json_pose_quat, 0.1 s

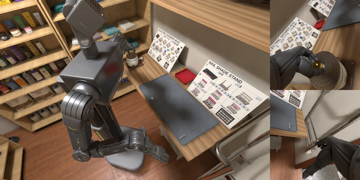R 379 -199 139, 0 0 -100, 100 0 0, 81, tips 13 -10 103, 18 89 104, 3 90 105, -11 90 102, -24 88 86. L -47 694 147, 0 0 -100, -99 -13 0, 23, tips 13 -22 104, 19 -58 105, 5 -57 105, -9 -35 47, -18 -35 43. Base. Camera 399 -407 925, -26 60 -75, 96 27 -11
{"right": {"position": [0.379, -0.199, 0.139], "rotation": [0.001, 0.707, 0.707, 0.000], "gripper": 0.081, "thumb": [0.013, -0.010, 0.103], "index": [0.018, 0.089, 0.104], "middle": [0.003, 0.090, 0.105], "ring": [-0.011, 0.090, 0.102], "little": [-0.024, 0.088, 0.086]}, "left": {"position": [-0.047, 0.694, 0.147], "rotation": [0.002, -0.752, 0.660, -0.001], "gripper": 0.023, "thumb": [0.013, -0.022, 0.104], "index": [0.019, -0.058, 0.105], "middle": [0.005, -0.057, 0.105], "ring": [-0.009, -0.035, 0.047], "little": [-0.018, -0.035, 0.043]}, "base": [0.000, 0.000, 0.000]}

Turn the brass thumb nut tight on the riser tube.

{"right": {"position": [0.380, -0.199, 0.138], "rotation": [0.000, 0.707, 0.707, 0.000]}, "left": {"position": [-0.046, 0.693, 0.147], "rotation": [0.002, -0.757, 0.653, -0.001], "gripper": 0.025, "thumb": [0.013, -0.021, 0.104], "index": [0.019, -0.060, 0.105], "middle": [0.005, -0.059, 0.105], "ring": [-0.008, -0.034, 0.047], "little": [-0.018, -0.034, 0.043]}}
